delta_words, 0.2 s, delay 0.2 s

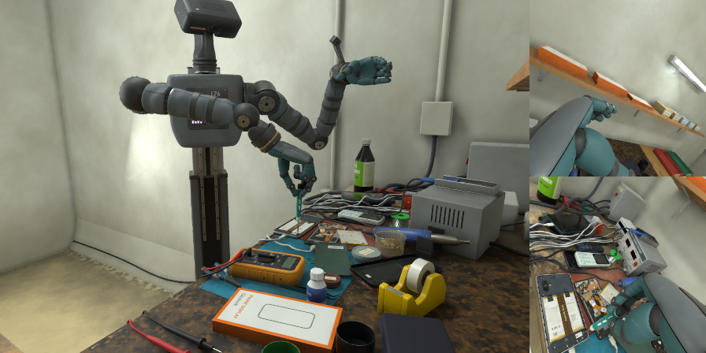R 80 217 811, 12 99 3, 98 -12 16, 1, tips 14 38 124, 24 55 126, 6 53 125, -10 43 56, -22 42 51. L 250 -70 923, -39 24 -89, -87 23 44, 96, tips 15 12 123, 21 -106 124, 4 -106 125, -13 -107 122, -28 -104 102. Camera 342, 0 22 98, 100 1 0

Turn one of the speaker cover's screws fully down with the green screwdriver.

R left 1 down 2 away 2 cw 18 close 1t501514495i498491497m500494497r500500500l500500500 L right 0
